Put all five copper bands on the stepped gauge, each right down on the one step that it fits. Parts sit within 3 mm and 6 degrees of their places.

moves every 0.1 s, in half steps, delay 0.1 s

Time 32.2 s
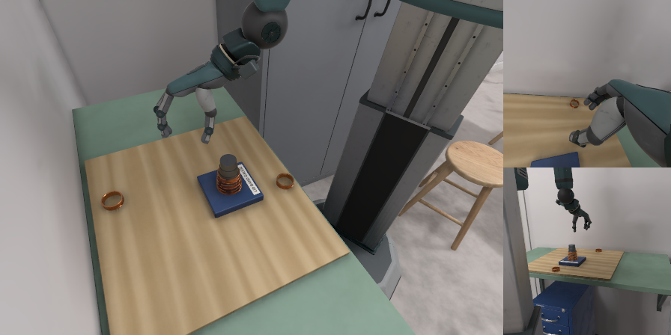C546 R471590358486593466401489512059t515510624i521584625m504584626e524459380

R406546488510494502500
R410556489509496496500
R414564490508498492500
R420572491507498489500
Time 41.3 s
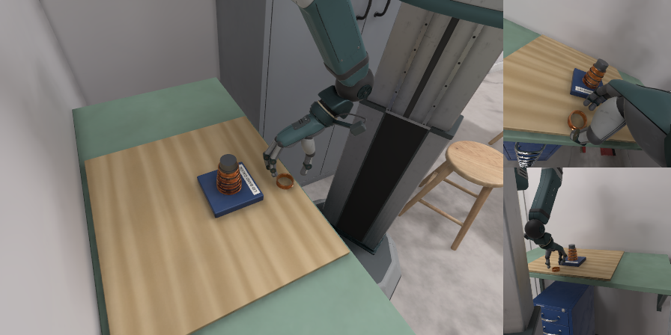C546 R528627368498597476400496493054t515512624i521582625m504582625e518499372

R497528497t500513500i500488500m500488500
R498518500i500488500m500488500
R500508500t500503500i500498500m500499500
Rt500504499i500499499m500502499
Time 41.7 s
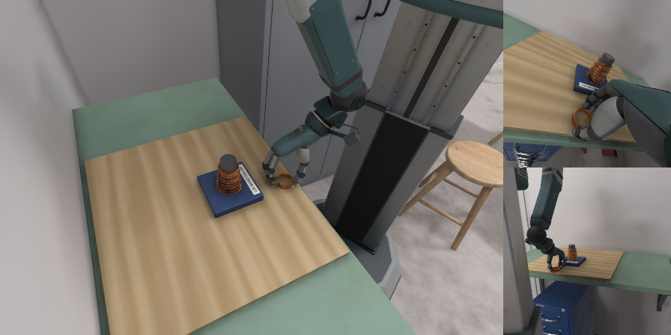C546 R526632368498597476400496493037t515520625i521573626m504572625e518504371

hold
R500502500t500506499i500495499m500498500
hold
hold
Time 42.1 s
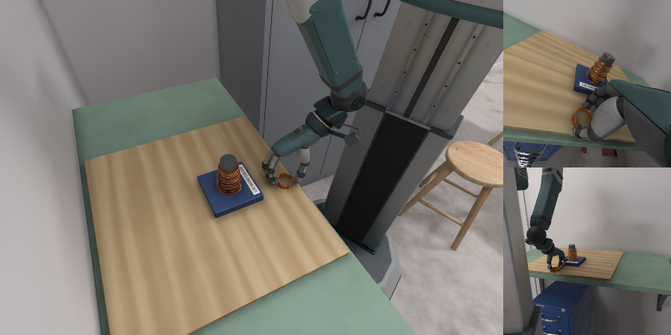C546 R527632368498597476400496493038t515521624i522574625m504574625e518504371

R498480500
R494458499498502500500
R482440496494508499500
R472432495492512500500
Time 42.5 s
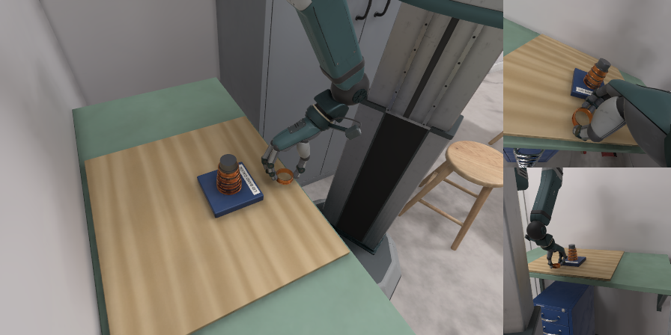C546 R526626367498597475400496494037t515521624i522573625m504573625e518500371

R463432493492512500500
R453436491494510501500
R447442489
R441448488
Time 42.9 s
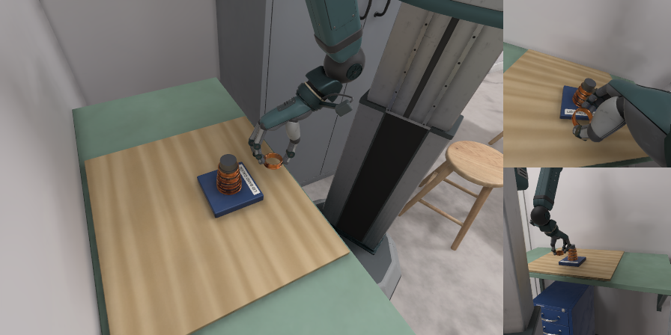C546 R516611366495595470400496502037t515521624i522573625m504573625e518482374

R436454485504498501500
R432462484506496499500
R429476485506494499500
R437490487506496501500t502505499
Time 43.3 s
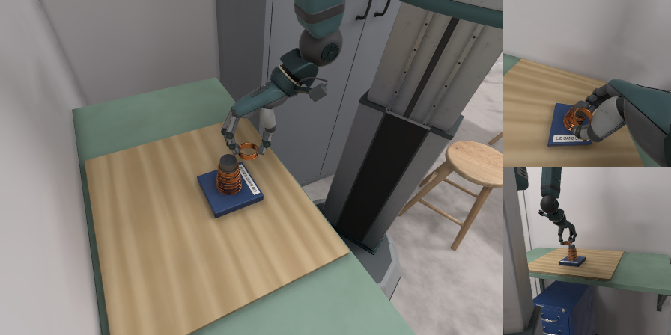C546 R502602362496596473400496501037t515521624i522573625m504573625e522467376

R455502491
R474510496
R490508498
R498502500
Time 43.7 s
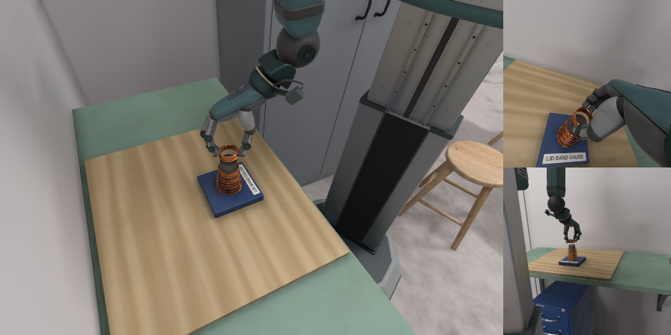C546 R494603361496597475400496499036t516521624i522573625m504573625e522466377

hold
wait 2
R500508500506490508500
R500514498511484515500
R500516498505490512500t499505500i499496500m500498499
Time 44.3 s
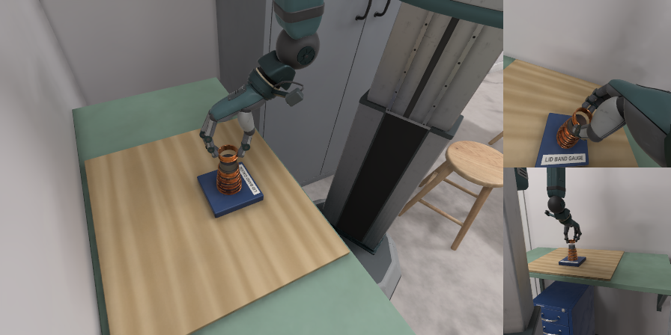C546 R493604361493597478401492494036t516522624i522573625m504573625e521469376

R502516499
R500516500
R500518500
R500518500
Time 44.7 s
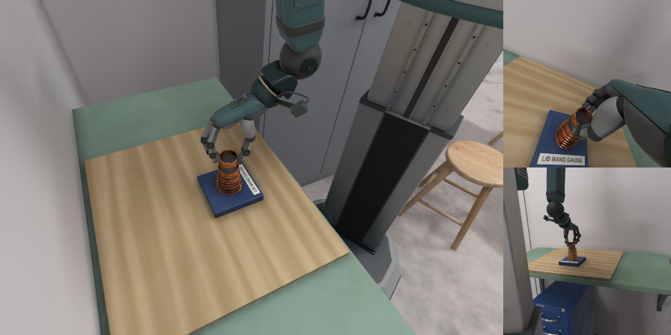C546 R493607360490597479401488491036t515521625i521573626m504573625e520472376

R500516500t500504500i500498500m500499500
R500508500t500501500i500499500
R500502500t500499500i500501500m500501500
Rt500497500i500503500m500503500
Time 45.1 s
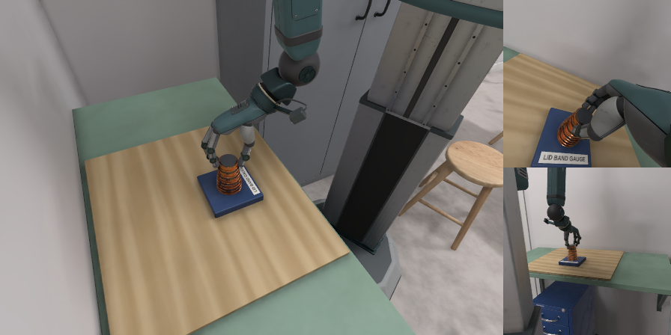C546 R493610360490597478401488491037t515521625i521573626m504573625e519475375

Rt500495500i500505500m500506500
Rt500492500i500507500m500507500
Rt500495499i500505499m500504500
hold
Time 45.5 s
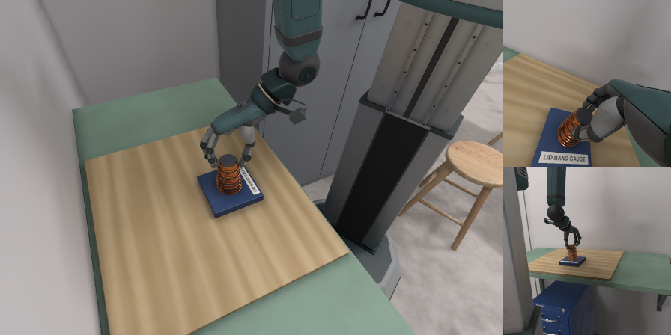C546 R493610360490597478401488491047t515516625i521578626m504578625e519475375

Ri500500499
Ri500499500
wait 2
R501478502
R500456508499504498500
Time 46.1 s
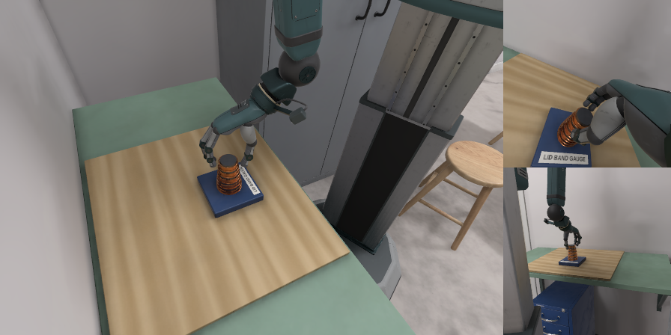C546 R493610360490597478401488491051t515514624i521579625m504580625e519475375

R501440521495512495500
R502434533493518494500
R502442542491522494500
R503452546489524493500
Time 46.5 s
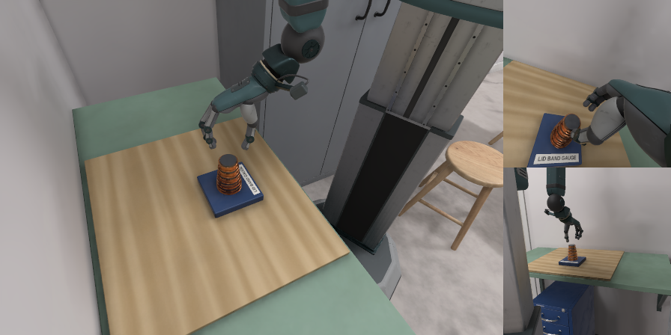C546 R494598365491597476400491499051t515514624i521579625m504580625e523463380

R503462550491524496500
R503468556491526496500
R504476561491526496500
R504482563494524499500
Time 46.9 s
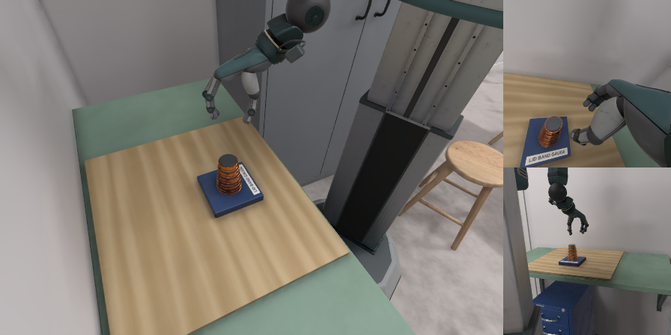C546 R494589375490595470402496519051t515514624i521579625m504580625e525453388

R504490552496518499500
R503496538498512500500
R501500521500506500500
hold
